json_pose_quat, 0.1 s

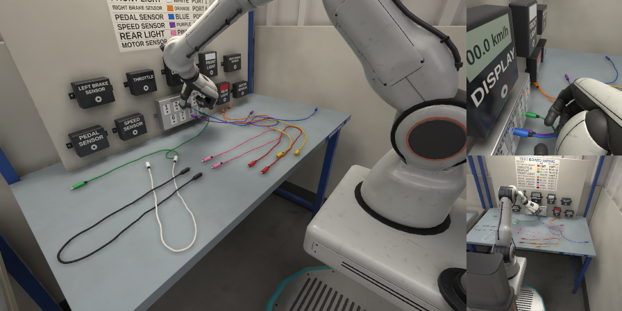R 807 -74 111, 50 1 -87, -13 -99 -8, 19, tips 24 38 154, 24 96 157, 9 62 105, -14 57 94, -30 56 84. Base. Camera 85 503 422, 57 -64 -52, -76 -65 -2
{"arm": {"position": [0.807, -0.074, 0.111], "rotation": [0.022, -0.964, 0.073, -0.255], "gripper": 0.019, "thumb": [0.024, 0.038, 0.154], "index": [0.024, 0.096, 0.157], "middle": [0.009, 0.062, 0.105], "ring": [-0.014, 0.057, 0.094], "little": [-0.030, 0.056, 0.084]}, "base": [0.000, 0.000, 0.000]}

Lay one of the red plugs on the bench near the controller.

{"arm": {"position": [0.790, -0.074, 0.129], "rotation": [0.022, -0.965, 0.074, -0.251], "gripper": 0.023, "thumb": [0.024, 0.035, 0.154], "index": [0.024, 0.098, 0.157], "middle": [0.009, 0.062, 0.106]}}
